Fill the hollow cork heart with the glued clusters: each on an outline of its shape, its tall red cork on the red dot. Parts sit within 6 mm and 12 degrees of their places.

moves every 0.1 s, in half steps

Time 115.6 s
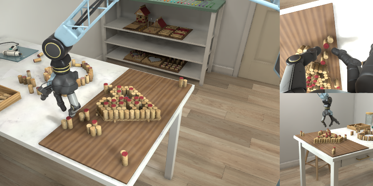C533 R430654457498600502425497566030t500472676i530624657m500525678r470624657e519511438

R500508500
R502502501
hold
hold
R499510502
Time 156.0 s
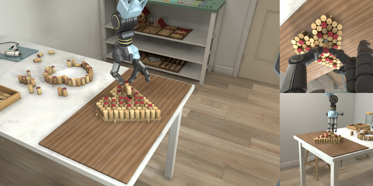C533 R488644504503600501590497543017t500478676i530603673m500518678r470594676e531487443

hold
hold
R502506501498502503500
R502512501497504505500
R502518504498504503500
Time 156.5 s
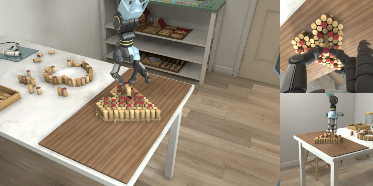C533 R488646504501600500591499542017t500478676i530603673m500518678r470594676e532487445

R502522501
R498526499
R498526499
R500528500
R501530498
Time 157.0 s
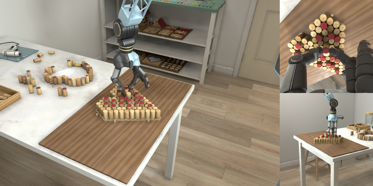C533 R488653504501600499591500541017t500478676i530603673m500518678r470594676e531492448

R501530498502498501500
R500526500t500505498i500504498m500494498
R502522501t500502499i500501499m500498499
R502516501t500499500i500499500m500501500
R500508500i500499501
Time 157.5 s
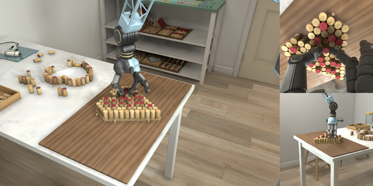C533 R488660504500600500591500542019t500477676i530603673m500519678r470594676e529497449

R500502500t500499500
Rt500498500m500501500
Rt500496500i500502499m500504500r500504498
Rt500494500i500508494m500507500r500512494
Rt500496500i500510493m500505500r500516491
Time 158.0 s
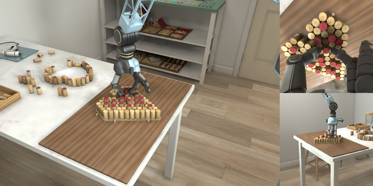C533 R488660504500600500591500542028t500472676i530607671m500524678r470601672e529497449

R500498500t500499500i500514489r500520488
R500490500
R500476500t500499500i500509493m500502500r500510493
R500448500t500495500m500505500r500508494
R500426500498500499500i500505496m500505500r500506495
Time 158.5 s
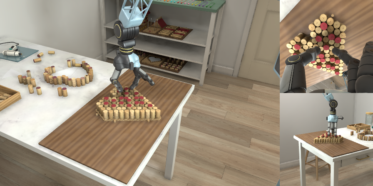C533 R488654504500600500591500542033t500470676i530616665m500527678r470620660e530492448

R500416500i500505496r500504497
R500416500i500505496
R500416500i500505496
R501420498i500505495
R500440500i500504496
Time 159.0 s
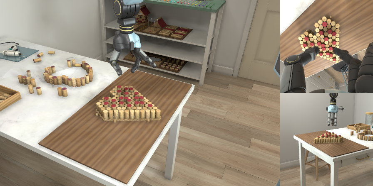C533 R488629504500600500591500542040t500467676i530621660m500531678r470625657e536477442

R500466500i500504496
R500486500
hold
hold
hold
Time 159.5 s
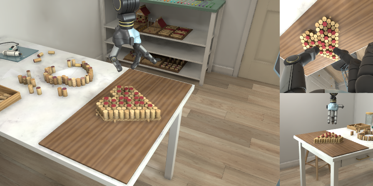C533 R488626504501600500591500542040t500467676i530621661m500531678r470625657e538475440

hold
hold
hold
hold
hold
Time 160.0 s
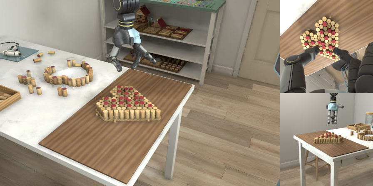C533 R488627504501600500591500542040t500467676i530621661m500531678r470625657e538475440

done
